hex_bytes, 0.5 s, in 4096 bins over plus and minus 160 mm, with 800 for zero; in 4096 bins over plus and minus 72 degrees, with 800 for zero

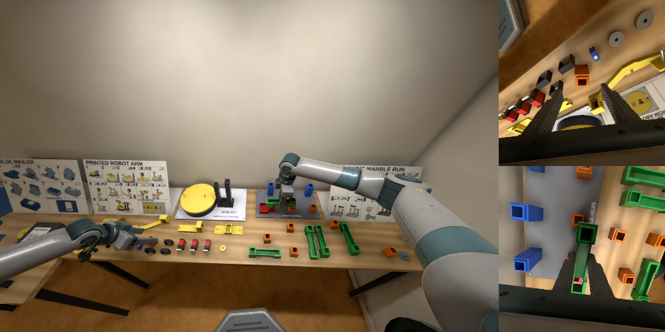R 160 702 476, 0 100 0, -4 0 -100, 24. L -452 732 320, 21 91 37, -87 0 49, 77. Base. Camera 814, 0 69 72, 100 0 0

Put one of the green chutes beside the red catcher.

8347BE80E800800800FFE800800800800800800655800800800
